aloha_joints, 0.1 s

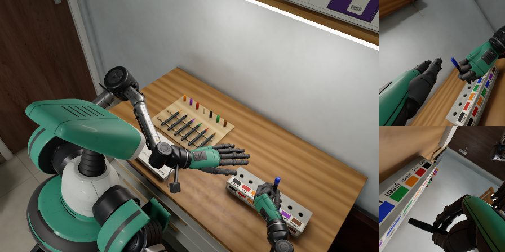R joints 147 115 -124 112 150 -48 -157, 529 -386 131, 97 16 -17, -16 99 2, 8, tips 17 35 124, 24 57 126, 6 59 125, -10 43 56, -22 42 51. L joints 132 1 -86 113 48 -76 89, 413 -238 196, 39 -27 -88, -71 52 -47, 30, tips 55 -104 74, 27 -143 97, 4 -153 102, -18 -145 97, -40 -122 85. Torso joints 104. Base. Camera -3 -497 970, 48 46 -75, 71 -71 2
[2.312, 0.009, -1.500, 1.970, 0.831, -1.323, 1.545, 0.31, 0.055, -0.104, 0.074, 0.027, -0.143, 0.097, 0.004, -0.153, 0.102, -0.018, -0.145, 0.097, -0.040, -0.122, 0.085, 2.569, 2.011, -2.163, 1.957, 2.621, -0.837, -2.745, 0.08, 0.017, 0.035, 0.124, 0.024, 0.057, 0.126, 0.006, 0.059, 0.125, -0.010, 0.043, 0.056, -0.022, 0.042, 0.051, 0.104, 0.000, 0.000, 0.000]

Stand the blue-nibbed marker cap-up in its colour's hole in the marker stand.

[2.312, 0.009, -1.501, 1.969, 0.832, -1.322, 1.545, 0.31, 0.055, -0.104, 0.074, 0.027, -0.144, 0.097, 0.004, -0.153, 0.102, -0.018, -0.145, 0.097, -0.040, -0.122, 0.085, 2.578, 2.008, -2.172, 1.904, 2.629, -0.846, -2.765, 0.00, 0.019, 0.050, 0.119, 0.022, 0.048, 0.123, 0.006, 0.052, 0.123, -0.011, 0.042, 0.056, -0.022, 0.042, 0.051, 0.104, 0.000, 0.000, 0.000]
